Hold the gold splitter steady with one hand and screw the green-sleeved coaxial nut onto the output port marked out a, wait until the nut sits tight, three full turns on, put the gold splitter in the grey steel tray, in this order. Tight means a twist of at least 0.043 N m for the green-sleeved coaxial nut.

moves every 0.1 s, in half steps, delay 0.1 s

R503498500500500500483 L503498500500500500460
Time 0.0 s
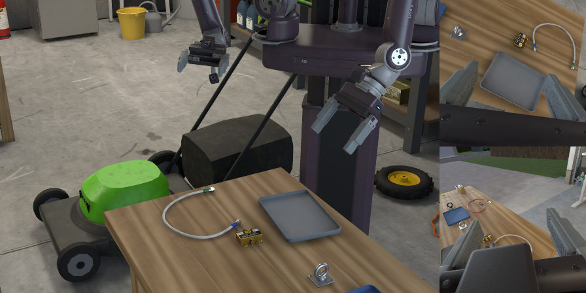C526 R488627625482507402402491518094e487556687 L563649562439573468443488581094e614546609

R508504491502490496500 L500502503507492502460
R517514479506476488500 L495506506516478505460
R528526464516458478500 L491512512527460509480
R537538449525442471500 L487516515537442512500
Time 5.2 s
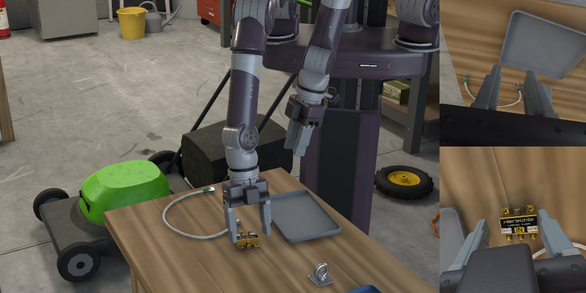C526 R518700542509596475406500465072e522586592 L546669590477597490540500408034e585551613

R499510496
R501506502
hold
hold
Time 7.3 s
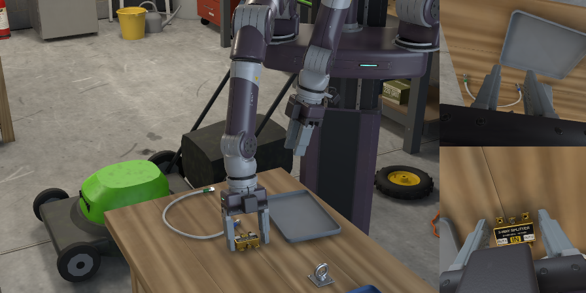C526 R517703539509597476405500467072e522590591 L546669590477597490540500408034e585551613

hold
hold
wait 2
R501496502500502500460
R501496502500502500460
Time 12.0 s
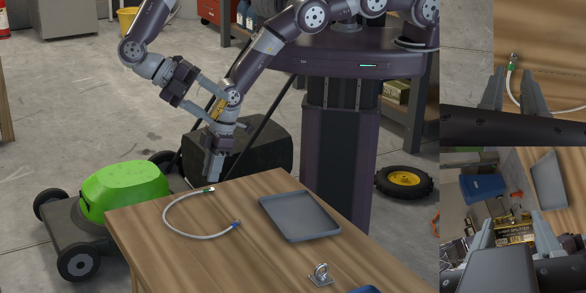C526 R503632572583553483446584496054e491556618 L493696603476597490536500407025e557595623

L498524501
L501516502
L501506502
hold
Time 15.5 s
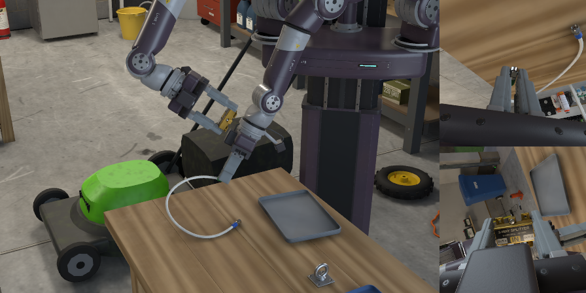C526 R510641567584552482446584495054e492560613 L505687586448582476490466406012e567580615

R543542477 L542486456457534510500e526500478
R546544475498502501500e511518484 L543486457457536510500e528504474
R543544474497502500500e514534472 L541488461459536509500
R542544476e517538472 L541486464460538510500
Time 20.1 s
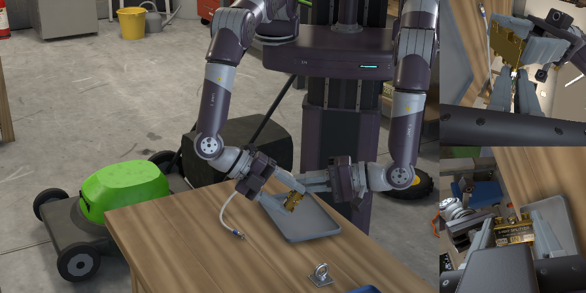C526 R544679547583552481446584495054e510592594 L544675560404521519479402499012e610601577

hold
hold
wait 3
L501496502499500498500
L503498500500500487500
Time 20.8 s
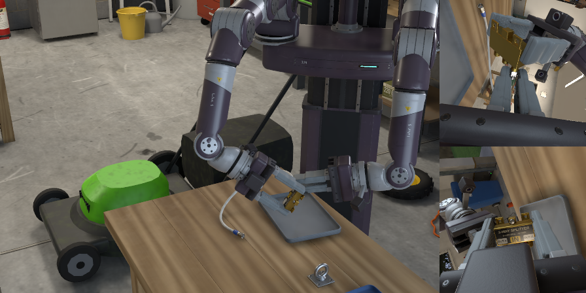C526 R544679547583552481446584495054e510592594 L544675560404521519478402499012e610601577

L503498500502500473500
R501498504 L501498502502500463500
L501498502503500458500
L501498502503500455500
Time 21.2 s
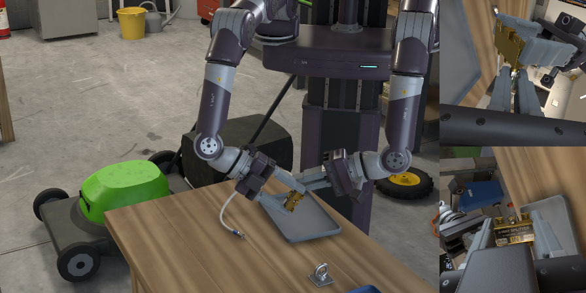C526 R544679547583552481447584496054e510592594 L544675560414547520451413497012e607588578

L503500500502500453500
L503500500503500455500
L503500500503500455500
L501500502503500455500
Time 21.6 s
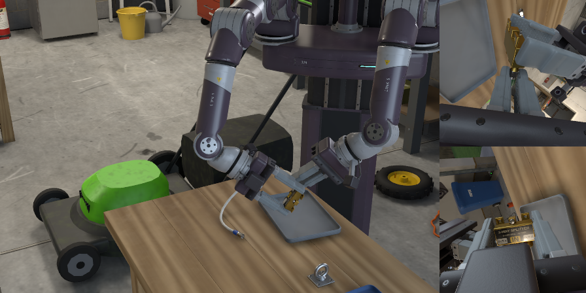C526 R544679547583552481446584496054e510592594 L544675560432570521428431495012e601576581

L501500502503500455500
L503500500503500455500
L503500500502500456500
L503498500501500464500
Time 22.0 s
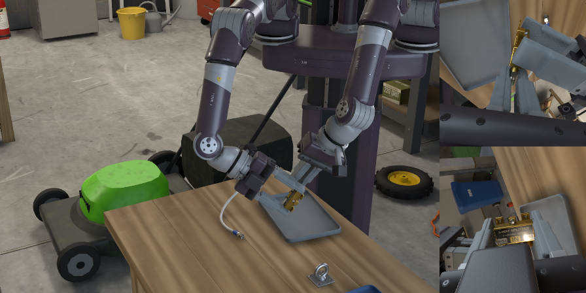C526 R544679547583552482446584496054e510592594 L544675560462590523408462494012e592570583

L503498500502498476500
L502500503502498489500
L502498506
hold
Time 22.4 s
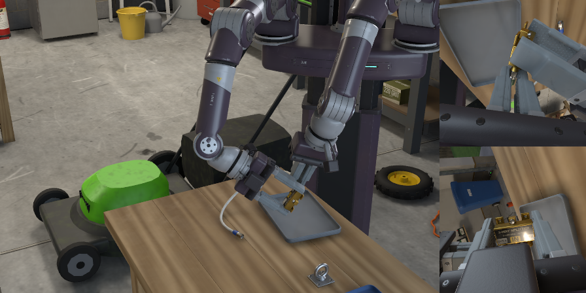C526 R544679547583552482446584495054e510592594 L544675560469592523405469493012e589570584

L500498507
hold
L502498506
hold
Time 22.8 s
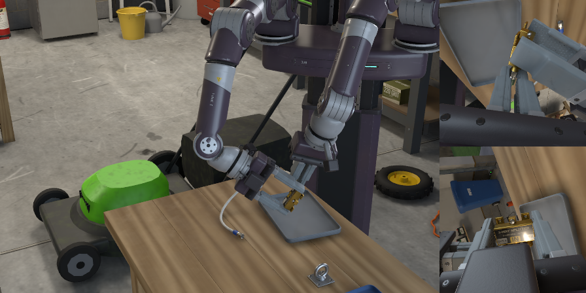C526 R544679547583552482446584495054e510592594 L544675561469592523405469493012e589570585

hold
L501498502500500500500
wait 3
L501498502
hold
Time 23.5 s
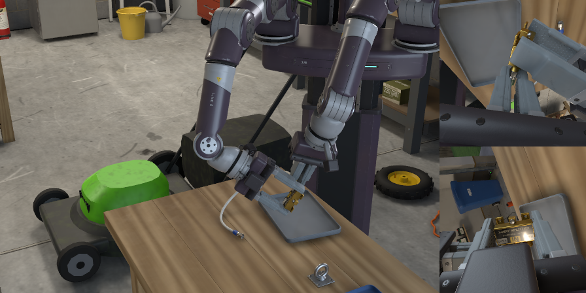C526 R544679547583552482446584495054e510592594 L544675560469592523405470493012e589570585

hold
L502498503
hold
L502498503500500500513
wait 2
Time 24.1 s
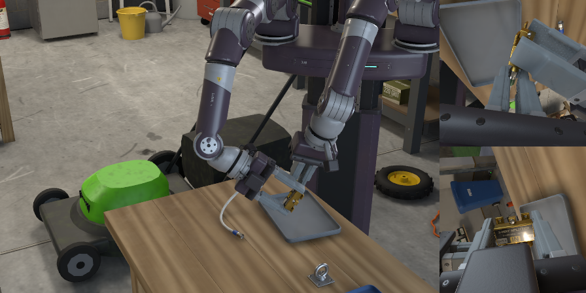C526 R544679547583552481446584495054e510592594 L544675560469592523405470493025e589570585

hold
L501498502501500514500
L501498502499502538500
L501498502496502564500
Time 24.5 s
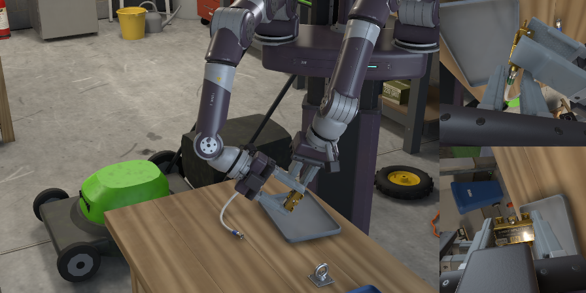C526 R544679547583552481446584495054e510592594 L544675561458588523409459494025e592571583

L503498500495500582500
L502496499493498590500
L500494497491496594500
L503496498491496584500
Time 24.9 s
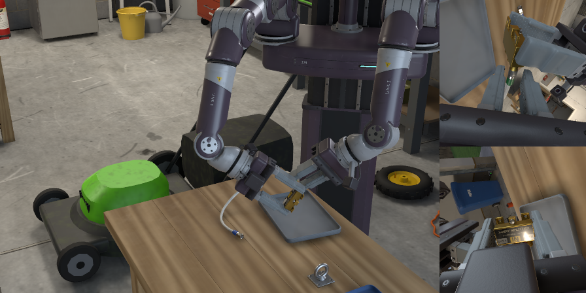C526 R544679547583552481446584495054e510592594 L544675561412543520456410497025e605585578

L504496499494496565500
L503496500496498541475
hold
hold
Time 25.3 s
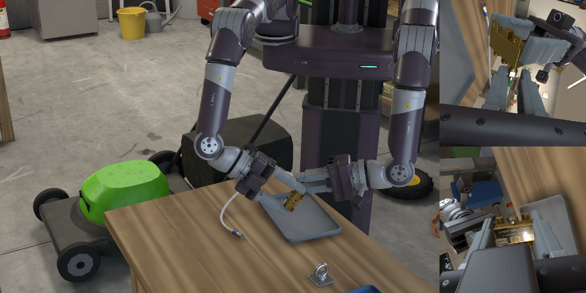C526 R544679547583552482446584496054e510592594 L544675560404521519478402499012e610600577

hold
hold
hold
L501498502502500486500
L501500502501500469500
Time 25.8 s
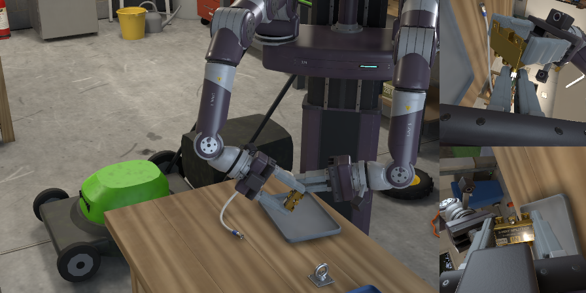C526 R544679547583552482446584496054e510592594 L544675560405525519475403499012e609599577

L501500504503500455500
L501500504504500449500
L502500503506502445500
L502500503506502445500
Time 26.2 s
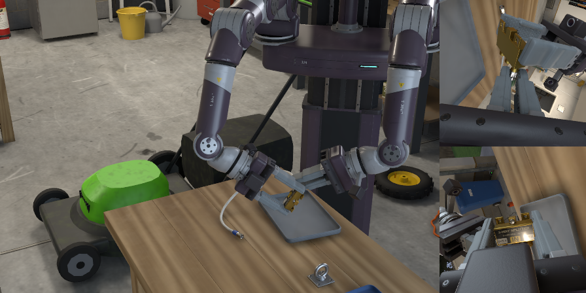C526 R544679547584552482447585496054e510592594 L544675560420556520442419497012e604582579

L502500503504500446500
L502500503505500444500
L502500503506500445500
L504500502506500448500
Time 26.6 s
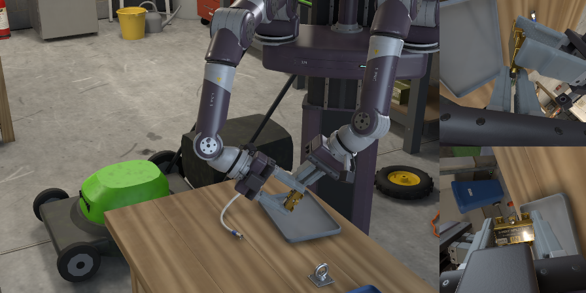C526 R544679547584552482447584496054e510592594 L544675560445581522417445495012e595571582

L503500500503500460500
L503498500501498472513
L504498502501498484500
hold
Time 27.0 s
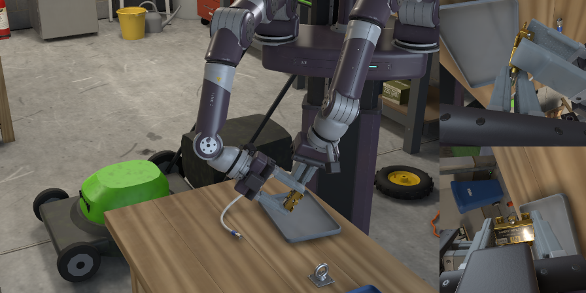C526 R544679547583552482446584495054e510592594 L544675560468592523405469493025e589570584

hold
L501500502501500504500
L500500503501500527500
L501498504497500552500
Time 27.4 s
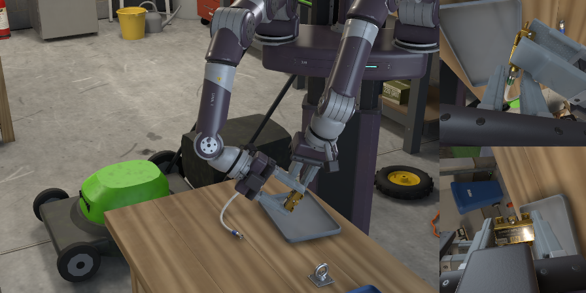C526 R544679547583552481446584495054e510592594 L544675560463590524407463493025e591571583

L502496503494500575500
L503496500493500586500
L500496497492498592500
L501496494492496592500
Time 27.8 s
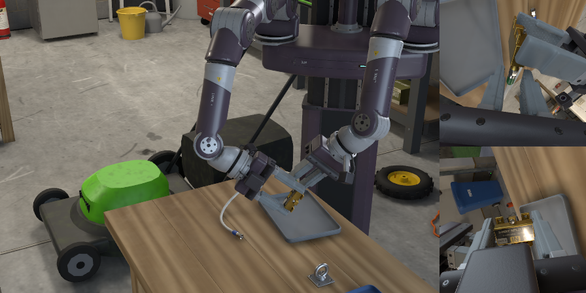C526 R544679547583552481446584495054e510592594 L544675561425562522435424496025e604582578

L502496496493496573500
L503496500494498552475
L502496503496498531500
hold
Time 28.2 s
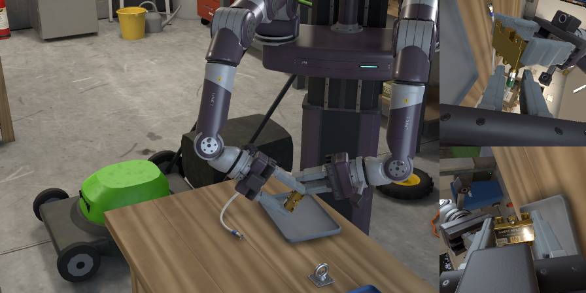C526 R544679547583552481446584496054e510592594 L544675560405524519476403499012e609600576

hold
L501498502500500497500
L501498502501500484500
L501498502503500470500
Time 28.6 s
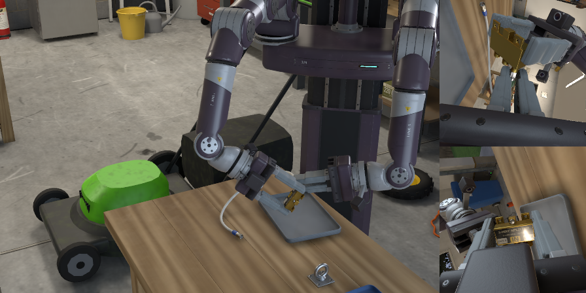C526 R544679547583552482446584496054e510592594 L544675560405523519477403499011e609598576

L501498502504500456500
L502498503504500449500
L502498503504500446500
L502498503506502445500
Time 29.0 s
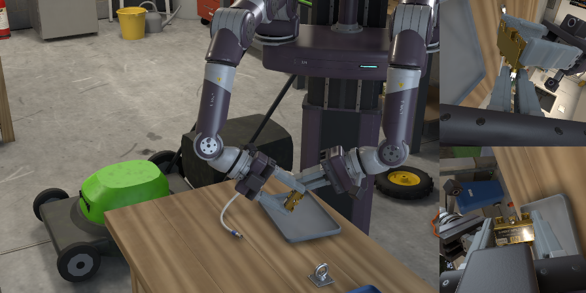C526 R544679547584552482447585496054e510592594 L544675560417552519446416497011e604582578

L504498502506502445500
L504498502506500448500
L502498503506500448500
L502498503506500448500
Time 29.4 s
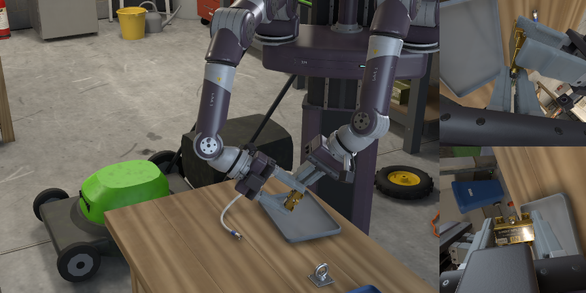C526 R544679547584552482447585496054e510592594 L544675560444580522417444495011e595571582

L503498500503498458500
L503498500501498472500
L503498500502498486500
hold
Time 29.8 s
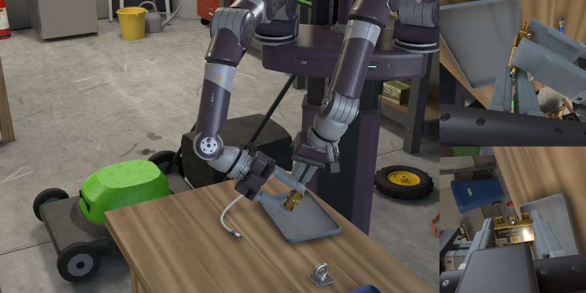C526 R544679547583552482446584496054e510592594 L544675560469592523405469495010e589570584

hold
hold
L502496503503498500515
hold
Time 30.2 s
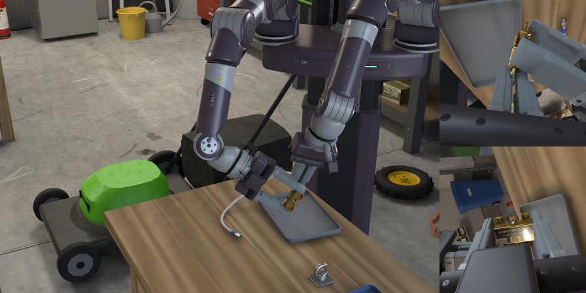C526 R544679547583552482446584496054e510592594 L544675560469592523405470495010e589571584

L501496502500498500500
L501498502
L501500504499500516500
L501500504499500538500
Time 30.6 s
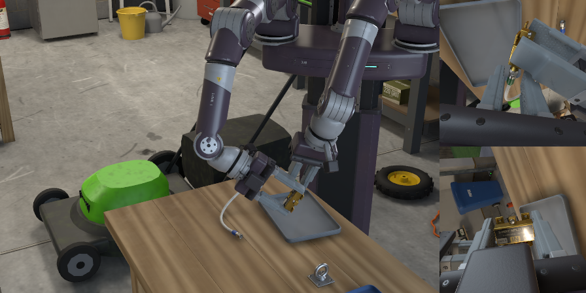C526 R544679547583552481446584495054e510592594 L544675560466591523406466494025e590570584

L502498503497500562500
L501498502493498580500
L502496499493498590500
L501494494491498594500
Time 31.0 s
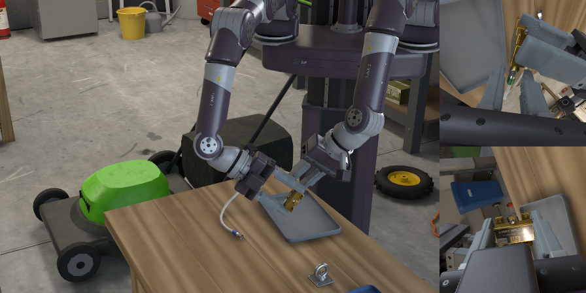C526 R544679547583552481446584495054e510592594 L544676561430568522429429495025e602579579

L502494496491498584500
L503496500494496565500
L503496500496498541475
L502498503497498520500
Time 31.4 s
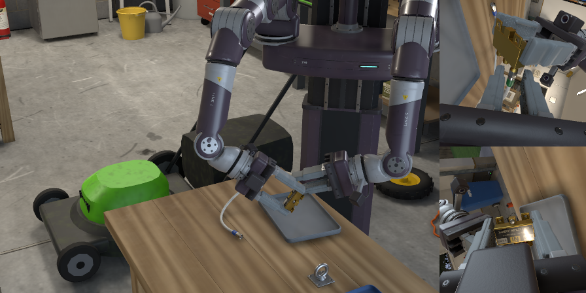C526 R544679547583552481446584495054e510592594 L544675560405525519474404499024e609599576

hold
hold
L501498502501500492500
L501498502503500478500
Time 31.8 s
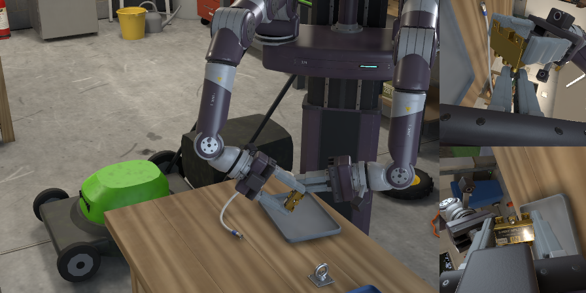C526 R544679547583552482446584496054e510592594 L544675560404522519478402500010e609599576

L501498502504500462500
L500500503505500451500
L501500502506500448500
L502500503506500445500
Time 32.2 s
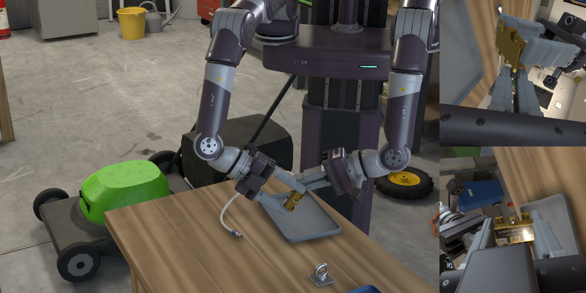C526 R544679547584552482447584496054e510592594 L544675560415548520450413498010e605584578

L502500503506500445500
L502500503506500445500
L502500503506500445500
L502500503507500447500
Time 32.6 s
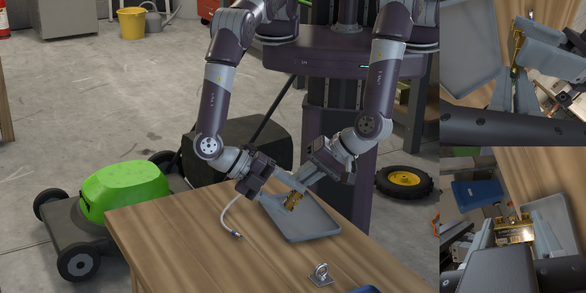C526 R544679547584552482447584496054e510592594 L544675560441578521420440496010e596572581

L503500500505498454500
L503500500503498465500
L504500502501498479515
hold
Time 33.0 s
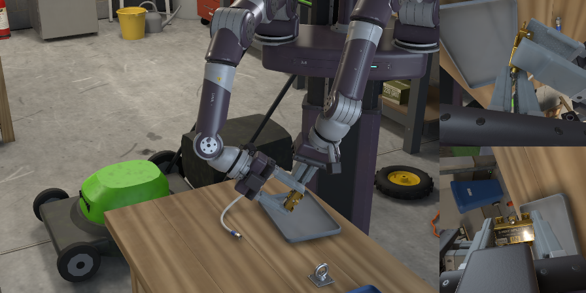C526 R544679547583552482446584496054e510592594 L544676560468592523405469494022e589570584

L501498502502500499500
hold
L501498502501500514500
L500498503497500540500
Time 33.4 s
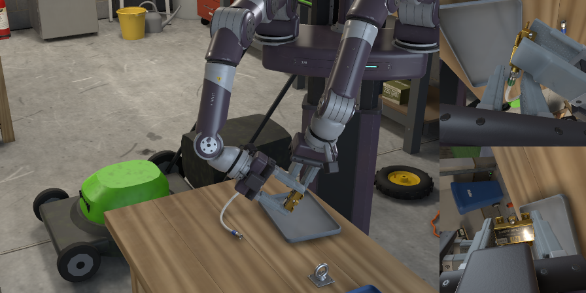C526 R544679547583552481446584495054e510592594 L544676560466591524406466494025e590571583

L501498504496500564500
L502496503493498580500
L502494499492498589500
L501494494491498594500
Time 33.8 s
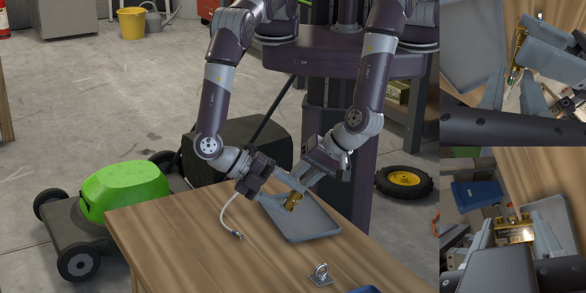C526 R544679547583552481446584495054e510592594 L544676561430568522429430495025e602579578

L502494496491498584500
L503496498494496565500
L502496503496498541475
L502496503497498520500
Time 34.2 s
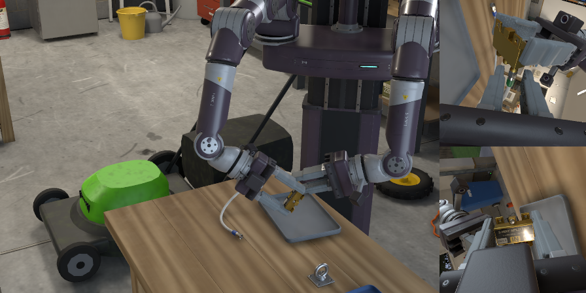C526 R544679547583552481446584495054e510592594 L544675560405524519476403499011e609599575

hold
L501498502501500502500
L501498502501500492500
L501498502503500478500
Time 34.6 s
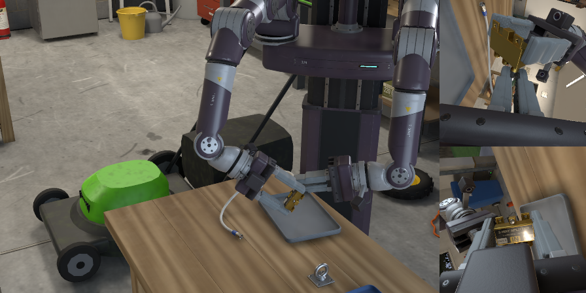C526 R544679547583552482446584496054e510592594 L544675560404521519478402500010e609599576

L500498503504500462500
L500500503504500452500
L502500503506500448500
L502500503506500445500
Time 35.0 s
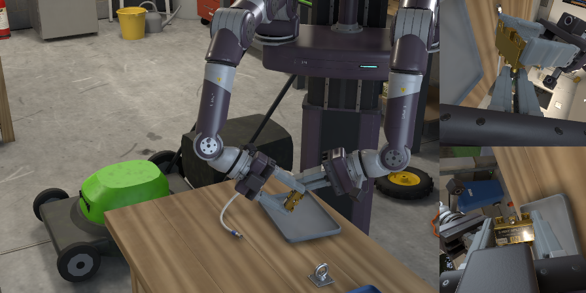C526 R544679547584552482447584496054e510592594 L544675560415548519450413498010e605584577

L502500503506500445500
L502500503506500445500
L502500503506500445500
L502500503506500445500
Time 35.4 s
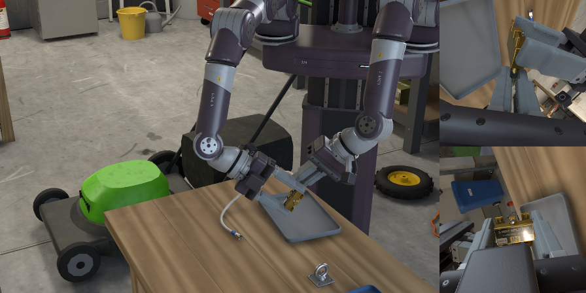C526 R544679547584552482447584496054e510592594 L544675560445581521417444495010e596572581

L503500500505498454500
L503500500503498465500
L504500502503498478500
hold
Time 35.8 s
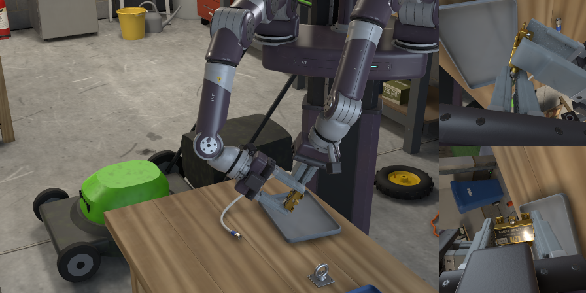C526 R544679547583552482446584496054e510592594 L544675560467592523406468494010e589570584

hold
R503498500497502500500
hold
hold
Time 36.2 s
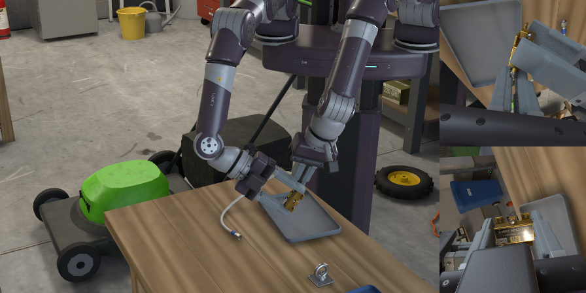C526 R544679547583552482446584496054e510592594 L544676560469592523405470494010e589570584

L501498502503500500515
hold
hold
L502498503500498500500
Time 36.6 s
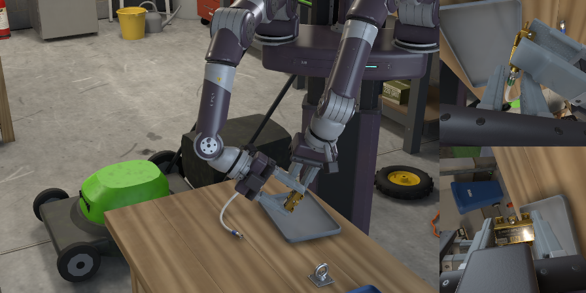C526 R544679547583552481446584495054e510592594 L544676560469592524405470494025e589571584

L501498504498498514500
L498496504497500540500
L500496503497500562500
L503496500495500579500
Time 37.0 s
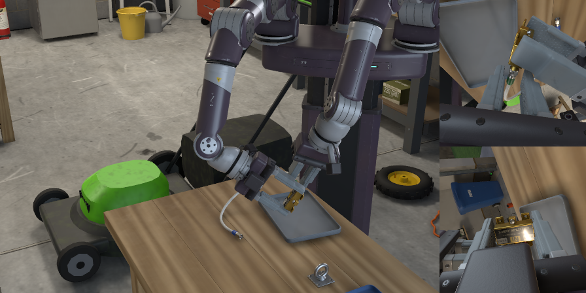C526 R544679547583552481446584495054e510592594 L543675561453585523412453494025e595571581

L502496499492498592500
L501496494491498594500
L502494496491498584500
L504494499494498565500
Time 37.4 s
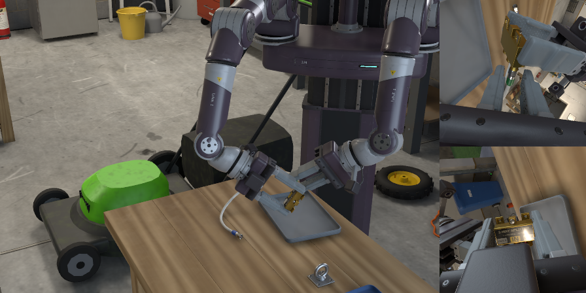C526 R544679547583552481446584495054e510592594 L544675560410538520461408498025e607591575

L504496502496498541475
L501498502497498520500
hold
L501496502
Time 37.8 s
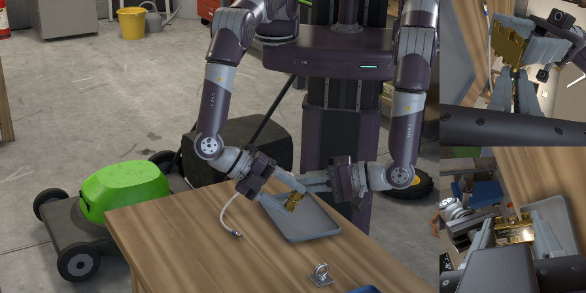C526 R544679547583552481446584495054e510592594 L544675560404521519478402500010e609600575

R501498502500500500500 L501496502501498492500
L501498502503500478500
L500498503504500462500
L500500503504500452500
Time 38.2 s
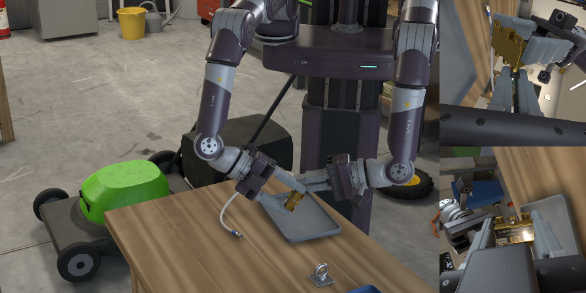C526 R544679547584552482447584496054e510592594 L544675560407532519468405499010e607592576

L500500503506500448500
L502500503506500445500
L502500503506500445500
L502500503506500445500
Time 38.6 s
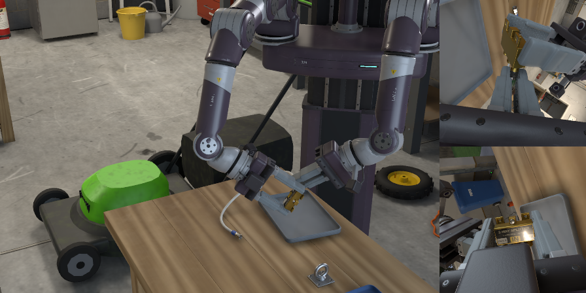C526 R544679547584552482447585496054e510592594 L544675560426564520434425496010e601576579

L502500503506500445500
L502500503507500447500
L503500500505500454500
L503500500503500465500
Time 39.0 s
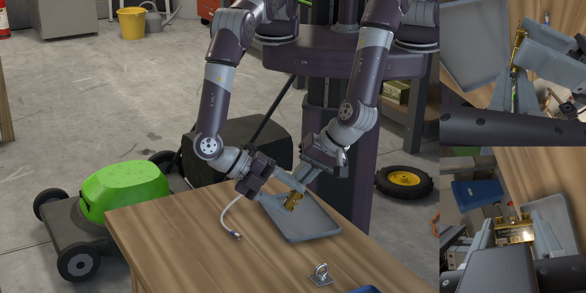C526 R544679547584552482446584496054e510592594 L544675560460589523408460494010e591570583

L504500502501498479515
L504498502501498492500
L502498503
hold
